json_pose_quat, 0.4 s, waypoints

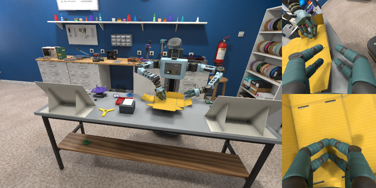R 514 -29 25, 8 46 -88, 99 -16 0, 0, tips 19 -6 131, 19 7 131, -19 6 129, -19 -7 128. L 404 185 52, 14 -92 -37, -81 11 -58, 25, tips 19 21 131, 19 -21 131, -19 -21 131, -19 21 131. Base. Camera 1760 104 637, -87 -26 -42, -30 96 2
{"right": {"position": [0.514, -0.029, 0.025], "rotation": [0.155, -0.739, -0.630, -0.184], "gripper": 0.000, "thumb": [0.019, -0.006, 0.131], "index": [0.019, 0.007, 0.131], "middle": [-0.019, 0.006, 0.129], "ring": [-0.019, -0.007, 0.128]}, "left": {"position": [0.404, 0.185, 0.052], "rotation": [0.203, 0.416, -0.716, 0.522], "gripper": 0.025, "thumb": [0.019, 0.021, 0.131], "index": [0.019, -0.021, 0.131], "middle": [-0.019, -0.021, 0.131], "ring": [-0.019, 0.021, 0.131]}, "base": [0.000, 0.000, 0.000]}

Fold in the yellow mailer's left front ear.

{"right": {"position": [0.513, -0.029, 0.017], "rotation": [0.160, -0.739, -0.629, -0.183], "thumb": [0.019, -0.005, 0.130], "index": [0.019, 0.003, 0.129], "middle": [-0.019, 0.006, 0.130], "ring": [-0.019, -0.007, 0.129]}, "left": {"position": [0.407, 0.174, 0.052], "rotation": [0.207, 0.419, -0.714, 0.521], "gripper": 0.026, "index": [0.019, -0.022, 0.131]}}
